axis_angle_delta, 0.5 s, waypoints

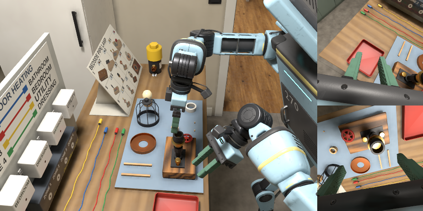R 528 -48 234, 13 1 -99, 28 96 5, 110. L 506 177 239, 70 7 -71, 9 -100 0, 35. Base. Camera 680 700 927, -10 -76 -64, -99 16 -4

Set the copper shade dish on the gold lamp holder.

right position: 1.4 -6.0 -2.4; rotation: -0.19 -0.16 0.97 59.7
left position: 0.0 0.0 0.0
base: 0.0 0.0 0.0
